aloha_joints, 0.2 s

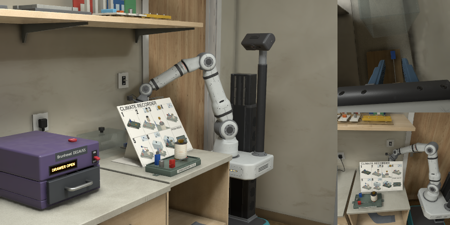R joints 39 13 107 20 36 -51, 526 -315 100, 45 -10 -89, -4 -99 9, 36. Torso joints 299. Camera 2297 1236 555, -80 -58 -15, -59 81 0
[0.677, 0.233, 1.863, 0.353, 0.637, -0.897, 0.32, 0.299]

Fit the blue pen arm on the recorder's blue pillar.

[0.666, 0.281, 1.885, 0.383, 0.564, -0.928, 0.32, 0.299]
